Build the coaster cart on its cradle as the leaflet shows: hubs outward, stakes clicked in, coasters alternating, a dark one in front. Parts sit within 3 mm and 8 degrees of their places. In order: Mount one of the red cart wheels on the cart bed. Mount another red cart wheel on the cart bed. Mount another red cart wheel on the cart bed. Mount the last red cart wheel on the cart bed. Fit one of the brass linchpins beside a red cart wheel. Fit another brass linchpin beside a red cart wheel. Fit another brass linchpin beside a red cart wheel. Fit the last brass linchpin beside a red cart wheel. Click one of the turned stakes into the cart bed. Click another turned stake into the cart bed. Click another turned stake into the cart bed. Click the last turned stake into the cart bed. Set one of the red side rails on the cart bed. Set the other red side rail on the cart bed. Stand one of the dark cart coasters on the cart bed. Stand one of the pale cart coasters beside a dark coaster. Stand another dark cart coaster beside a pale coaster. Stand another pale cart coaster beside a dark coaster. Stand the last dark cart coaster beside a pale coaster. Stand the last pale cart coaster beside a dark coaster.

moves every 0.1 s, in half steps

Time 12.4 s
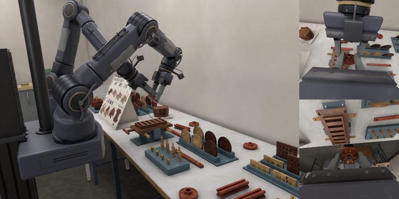C511 R502558530454586478542500409057e497482477 L504554531563571530542500409031e422454543

L514518508
L509510504
hold
L498500499
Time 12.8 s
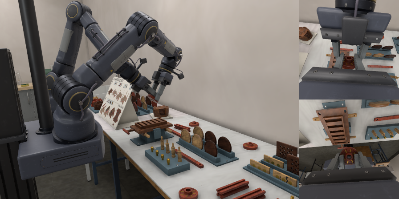C511 R502558530454586478542500409057e497482477 L506556532563571530542500409031e425455542

L496500500
hold
L498498499500500500469
hold
L498498499
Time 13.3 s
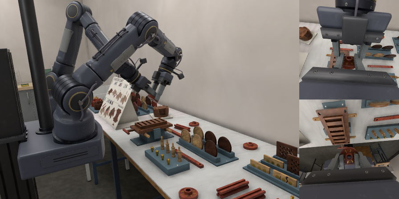C511 R502558530454586478542500409057e497482477 L506556532563571530542500409031e425455542

hold
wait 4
R498500499500500500519
hold
hold
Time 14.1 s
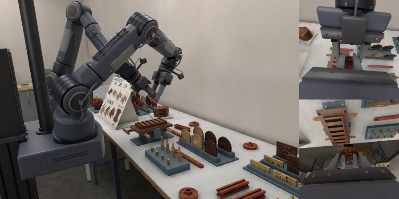C511 R502559530453586478542500409057e497482477 L506556532563571530542500409021e425455542

hold
R498498499
hold
R506486502
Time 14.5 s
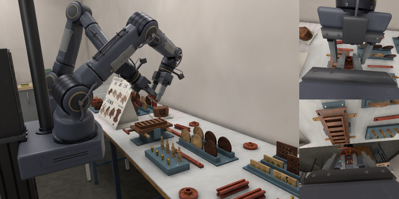C511 R502559530453586478542500409076e497482477 L506556532563571530542500409021e425455542

R518464509
R533440515501502496500
R544424519501506492500
R560438510499512485500 L495498509497494501500
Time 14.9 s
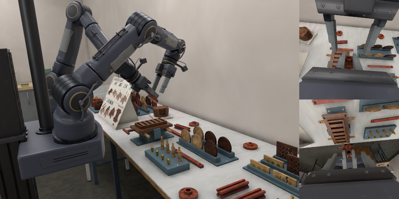C511 R509548533455587479541499409076e496481479 L506556532563571530542500409021e425455542

R576476492498516476500 L489500524492486503500
R582516475499520470500 L481500540488478504500
R584538465499522468500 L476500551483472504500
R583548461499522468500 L472502556483468506500
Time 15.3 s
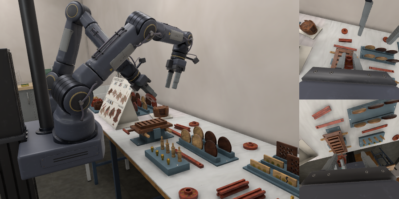C511 R525548529470594484527492404076e496481477 L503556539557576532555495416021e423455547

R581550460499522468500 L472502556483466506500
R581548462499522468500 L472502556483466506500
R581548460498522467500 L472500558481466506500
R580546464498522467500 L474500557483468506500
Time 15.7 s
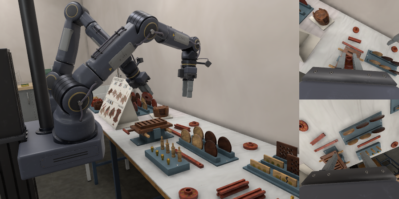C511 R542559521489598486509487401076e497481474 L498557551546582534573488433021e419454553

R583548461500524466500 L474500557482466508500
R583548461500522466500 L474502557482466508500
R579546459499522468500e517518496 L473506554483466506500
R579544461499522468500 L478512554483466506500
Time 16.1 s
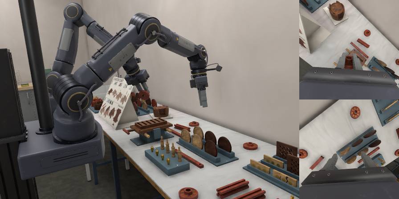C511 R560569514510598485490486401076e499483473 L493558563533589533588484454021e417454560

R579544459499522468500 L482518553483468506500
R581546460498522467500 L487528551483466506500
R582544458498522467500 L492538544483466506500
R579544461499522468500 L501546530483468506500
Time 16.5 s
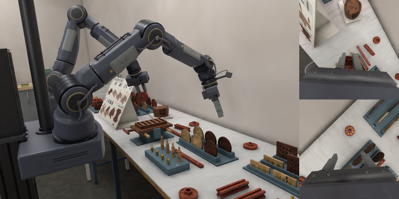C511 R577578505529594481472489405076e503489475 L490564573521594528596484478021e420456564

R578548459500522466500 L507550520481468506500
R574556464500522466500 L513554511481466506500
R564562466499522468500 L515554506483468506500
R551566472499518474500 L515556501483468506500
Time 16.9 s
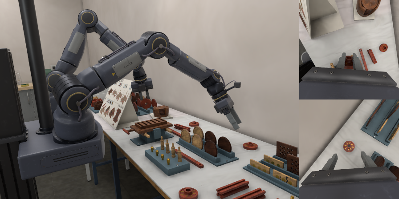C511 R592590498546585475455497411076e506499480 L493575576511598519599488503021e430462567

R536566479 L513558499483466506500
R519548488 L513556499483466506500
R506524496501500498500 L511556498483468506500
L507556498483470504500
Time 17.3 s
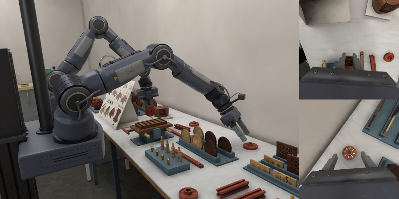C511 R598600495550582473451500413076e509508483 L496587576503600508596495528021e441470571

R496498500 L505558498483472504500
L505554498488478504500
L503550499
L500536500
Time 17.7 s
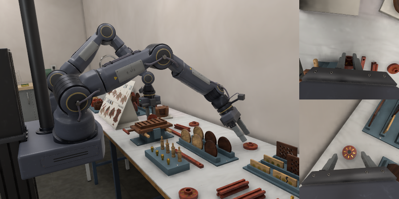C511 R597600495550582473451500413076e509508483 L497598576499600500591501542021e448479575

L498516499
L498502499
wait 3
R498498499
hold
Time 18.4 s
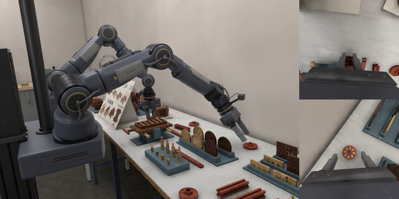C511 R597600495550582473451500413076e509508483 L497601576500600500591500542021e449480575

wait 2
L497498497
L498496495
L501496492
L502498490
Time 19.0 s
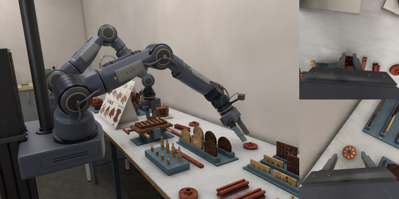C511 R597600495550582473451500413076e509508483 L498600575500600500591500542021e449480574

L503500486
L506500485
L508498479
L510498474e508506495
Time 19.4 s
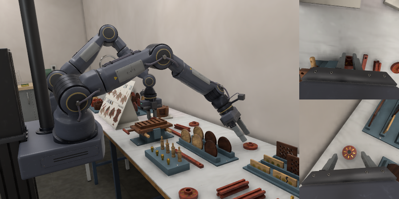C511 R597600495550582473451500413076e509508483 L499600571500600500591500542021e450480572

L511498470e509506493
L510498474e510506491
L508498479e509504488
L506498485
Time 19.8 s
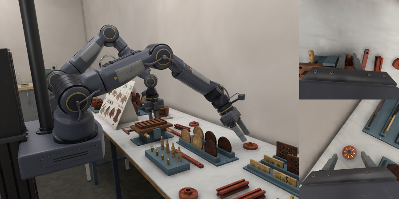C511 R597600495550582473451500413076e509508483 L501600566500600500591500542021e452481570

L504498491
L500498496
hold
hold
L499498497498500499510
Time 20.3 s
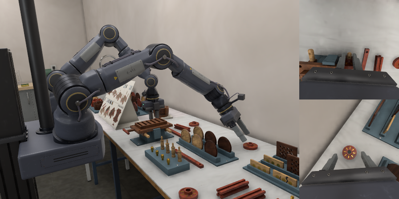C511 R597600495550582473451500413076e509508483 L502600566500600500591500542021e452481569

L499498497498500499509
hold
hold
L496496500
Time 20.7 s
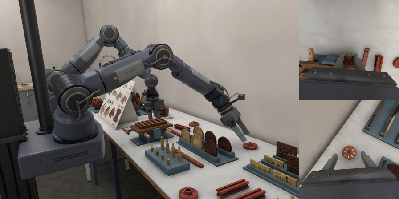C511 R597600495550582473451500413076e509508483 L502600566500600500591500542030e452481570

L495482502
L493462506500502500500
L492440510500508500500
L487426512500514500500
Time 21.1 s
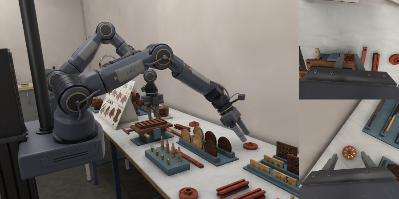C511 R597600495550582473451500413076e509508483 L501592567500600500592500539030e448477570

L474430514500524500500
L458444514500534500500
L448454514500540500500
L446456514500540500500
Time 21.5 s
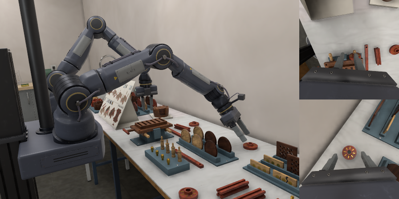C511 R597600495550582473451500413076e509508483 L493580570500600500599500516030e437469573

L443456515500540500500
L445458516500540500500
L445458516500540500500
L446458514500538500500
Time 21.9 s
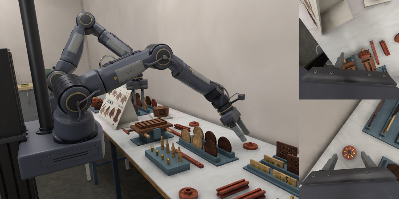C511 R597600495550582473451500413076e509508483 L482572573501600500599499487030e423462577

L446458514502538501500
L446458514502540501500
L446456514499540502500
L446458514499540502500
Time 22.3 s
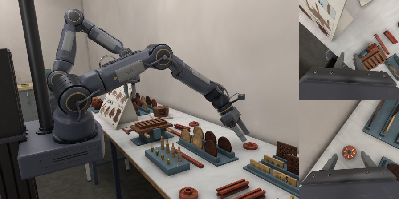C511 R597600495550582473451500413076e509508483 L471563576500600500592500461030e409458577

L444458513500540500500
L444456513500540500500
L446458514500538500500
L446458514499540502500
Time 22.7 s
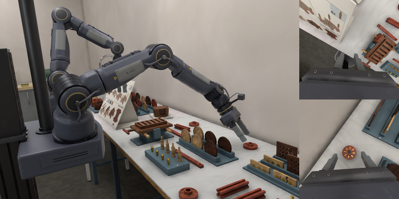C511 R597600495550582473451500413076e509508483 L460555579501600500577499437030e394455575

L446458514500540500500
L446458514500540500500
L446458514502540501500
L446458514501538503500
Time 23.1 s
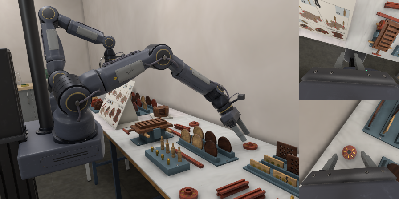C511 R597600495550582473451500413076e509508483 L449546582501600500556500417030e380453569

L453464512499534502500
L462472509500528500500
L479484505500516500500
L491494501
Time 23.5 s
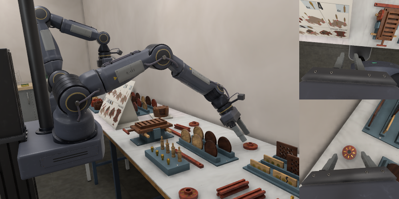C511 R597600495550582473451500413076e509508483 L443541584500600500542500409030e372454565

L498498499
hold
R501502498
R512522492
R523544485
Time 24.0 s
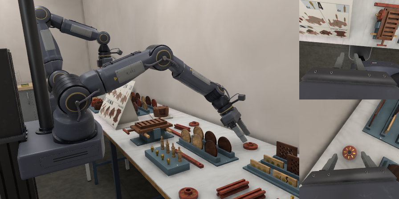C511 R598602494550582473451500413076e510510483 L443541584500600500542500409030e372454565

R523546483
R518532487
R508514495
hold
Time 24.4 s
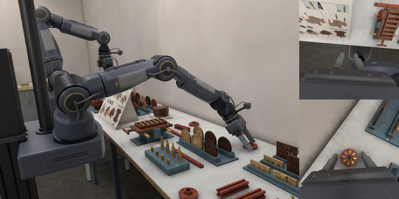C511 R602609492550582472451500413076e512519481 L443541584500600500542500409030e372454565

R498498499
hold
R499498497498500499460
R498498499498500499460
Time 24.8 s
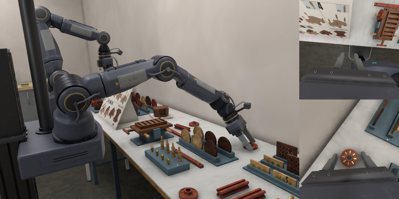C511 R602609492550582472451500413076e512519482 L443541584500600500542500409030e372454565

R498498499500500500460
R498498499500500500460
R498498499500500500460
R498498499500500500490
R498498499500500500490
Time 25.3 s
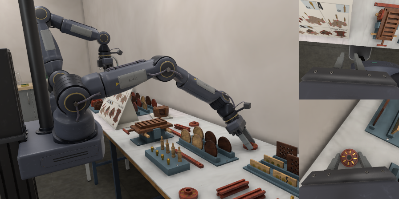C511 R602609492550582472451500413056e512519482 L443541584500600500542500409030e372454565

R498498499500500500490
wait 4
R498472499502500501500
R494446500506500502500
R481426506516502508500
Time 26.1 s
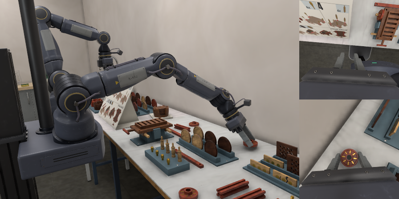C511 R602604492550583473451501413056e512515481 L443541584500600500542500409030e372454565

R461428513527502514500e493418444
R444432519534502517500
R429440523536502518500
R422442526537502520500
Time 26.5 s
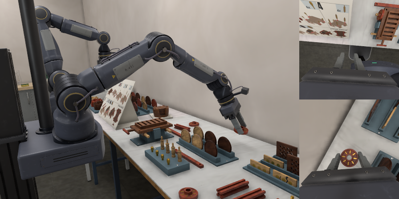C511 R592591496540591491449514415056e509497469 L443541584500600500542500409030e372453565

R422444526537502520500
R424444527537502520500
R424442527537502520500
R421446528537502520500
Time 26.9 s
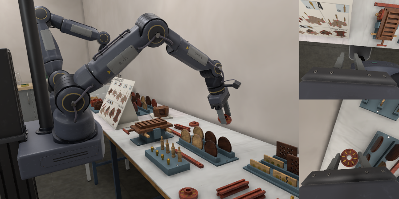C511 R577579502527595515445528421056e504485455 L443541584500600500542500409030e372453565

R417450528537502520500
R412466529535502520500
R410480530535502520500
R407498531537502520500
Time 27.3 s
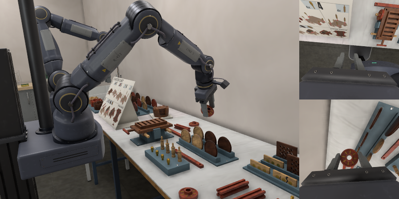C511 R562572507517592535441538429056e498478442 L443541584500600500542500409030e372453565

R407514531537502520500
R412528529537502520500
R415538528537500520500
R417542526535500520500
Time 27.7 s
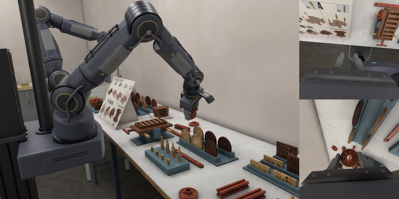C511 R541577514504580560433547442056e499483430 L443541584500600500542500409030e372453565

R420544525535502520500
R426546526535502520500e529608423
R431550525537502520500
R445558526536502518500
